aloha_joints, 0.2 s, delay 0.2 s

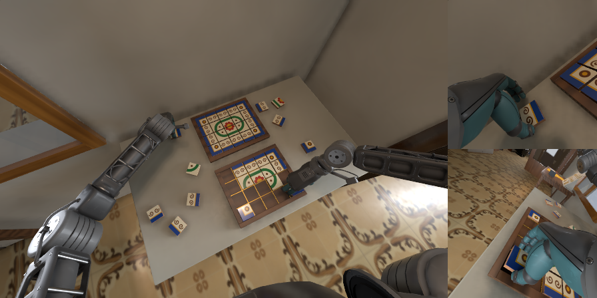R joints 68 94 -109 127 103 -48 -78, 244 -323 51, -6 -10 -99, -11 99 -9, 46, tips 15 15 124, 23 76 125, 6 76 125, -10 42 57. L joints 54 19 -71 71 25 -61 57, 660 73 41, 1 1 -100, -100 0 -1, 58, tips 15 -10 124, 24 -83 126, 7 -83 125, -10 -40 66. Torso joints 373. Base. Head -19 67. Camera 215 -19 733, 37 -13 -92, -33 -95 0
[0.939, 0.331, -1.231, 1.238, 0.431, -1.072, 1.001, 0.61, 0.015, -0.010, 0.124, 0.024, -0.083, 0.126, 0.007, -0.083, 0.125, -0.010, -0.040, 0.066, 1.195, 1.634, -1.909, 2.212, 1.792, -0.835, -1.366, 0.48, 0.015, 0.015, 0.124, 0.023, 0.076, 0.125, 0.006, 0.076, 0.125, -0.010, 0.042, 0.057, 0.373, 0.000, 0.000, 0.000, -0.333, 1.169]

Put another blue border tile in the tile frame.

[0.922, 0.315, -1.235, 1.198, 0.414, -1.037, 1.003, 0.61, 0.015, -0.010, 0.124, 0.024, -0.084, 0.126, 0.007, -0.084, 0.125, -0.010, -0.040, 0.066, 1.171, 1.597, -1.924, 2.172, 1.794, -0.802, -1.394, 0.33, 0.016, 0.023, 0.123, 0.024, 0.073, 0.125, 0.006, 0.073, 0.125, -0.010, 0.041, 0.058, 0.373, 0.000, 0.000, 0.000, -0.332, 1.169]
